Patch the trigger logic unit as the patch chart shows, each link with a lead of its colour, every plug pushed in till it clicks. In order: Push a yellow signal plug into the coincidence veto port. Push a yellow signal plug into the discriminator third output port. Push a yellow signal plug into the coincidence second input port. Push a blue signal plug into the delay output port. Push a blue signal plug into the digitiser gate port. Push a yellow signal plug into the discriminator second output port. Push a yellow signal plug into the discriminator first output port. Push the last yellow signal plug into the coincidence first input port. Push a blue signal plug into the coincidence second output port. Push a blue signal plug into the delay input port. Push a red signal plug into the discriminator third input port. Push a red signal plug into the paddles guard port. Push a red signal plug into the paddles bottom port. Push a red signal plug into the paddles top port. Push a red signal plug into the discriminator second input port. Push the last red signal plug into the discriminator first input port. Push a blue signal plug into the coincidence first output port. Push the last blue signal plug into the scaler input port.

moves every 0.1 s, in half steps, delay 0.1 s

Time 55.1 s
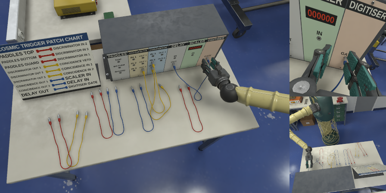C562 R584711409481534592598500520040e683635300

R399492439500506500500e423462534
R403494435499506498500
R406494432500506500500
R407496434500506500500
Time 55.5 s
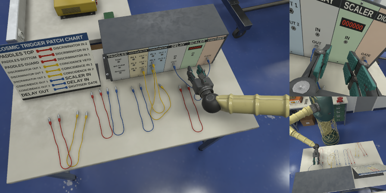C562 R563709396485534593599500516040e666627308

R408498439500506500500
R410500442500506500500
R413500445498506501500
R414502446498506501500
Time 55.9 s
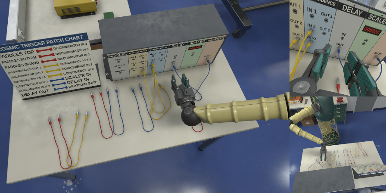C562 R542708381489534594599500512040e646622313

R405500442500506500500
R398502442
R399508444500504500500
R402514449500506500500
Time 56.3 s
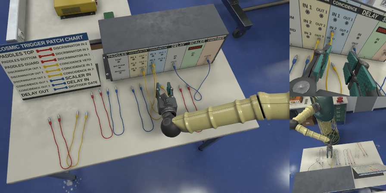C562 R522709369492534594600500508040e622621315

R402520453500506500500
R401520454500506500500e384508492
R398518454500506500500
R397516456500506500500
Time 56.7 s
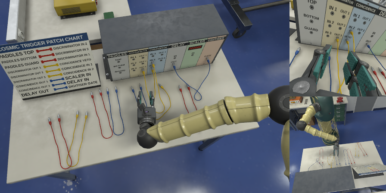C562 R500714359497534594600500503040e596624314

R398520461
R397518464500504500500
R396518466500506500500
R394518467500504500500
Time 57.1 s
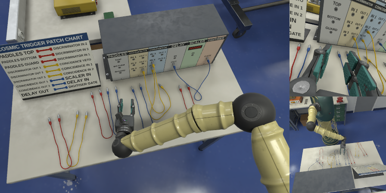C562 R478718351501534594600500499040e572631309

R395518469500504500500
R397518471500504500500
R395520472500504500500
R393520473500504500500
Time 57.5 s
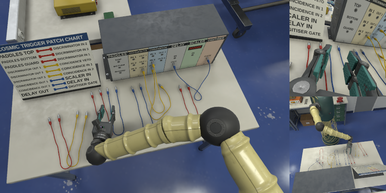C562 R455722345505534594600500494040e550640299

R392520476
R398520477501500502500
R420518483
R442514488
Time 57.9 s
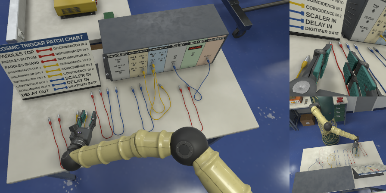C562 R432727340508534594600500492040e532651286

R469506495
hold
hold
hold
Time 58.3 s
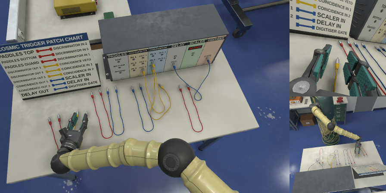C562 R426728338507534594600500492040e529653283

hold
R500500500
R501500502
R502500503
R502500503
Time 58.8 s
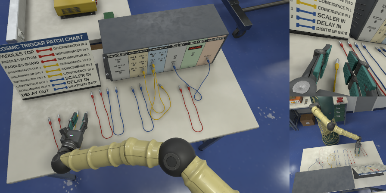C562 R427728339507534594600500493040e529653284

hold
hold
hold
R503506510500498500488
R508514521
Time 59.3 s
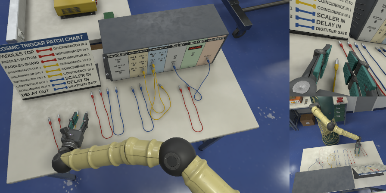C562 R427729339507534594600500493040e530653284

R513526525500496500500
R511532522
R505528513
R502518503500498500500
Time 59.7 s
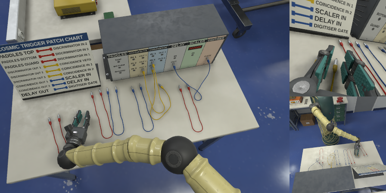C562 R429734344505534594600500495028e531657285

R500510500
hold
hold
R501502502500500500472
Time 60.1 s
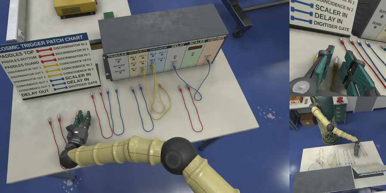C562 R429736344504534594600500496028e531657285

hold
hold
hold
R500494500
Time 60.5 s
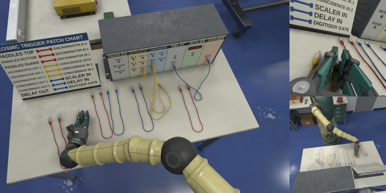C562 R429736345504534594600500496010e531657285

R500480500
R514458508500498500500
R537442520500496500500
R560434534500494500500
